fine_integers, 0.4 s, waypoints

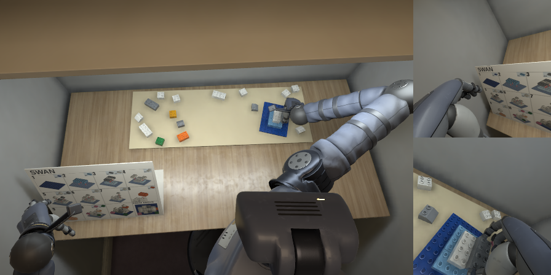R 251 -554 73, -1 0 -100, 47 -88 0, 38, tips 15 10 124, 15 82 125, 6 45 63, -10 42 57, -22 42 51. L 503 313 340, 0 0 -100, -100 0 0, 96, tips 15 12 123, 21 -106 124, 4 -106 125, -13 -107 122, -28 -104 102. Camera 167 85 1098, 24 -29 -93, -74 -68 2
25140,-55378,7297,30454,7690,-86,3830,1531,1028,12447,1515,8235,12530,628,4481,6291,-1028,4219,5655,-2184,4173,5097,50264,31346,34009,22212,-22213,-1,9600,1501,1196,12309,2112,-10564,12424,397,-10617,12530,-1256,-10691,12154,-2816,-10436,10223

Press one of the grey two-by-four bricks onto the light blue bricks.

25152,-55385,5876,30425,7901,41,2335,1697,4185,11827,1813,5169,11846,628,4483,6282,-952,4158,5692,-2144,4176,5077,50262,31395,34000,22211,-22211,-2,9600,1500,1195,12309,2112,-10563,12425,397,-10617,12531,-1257,-10692,12153,-2816,-10436,10223
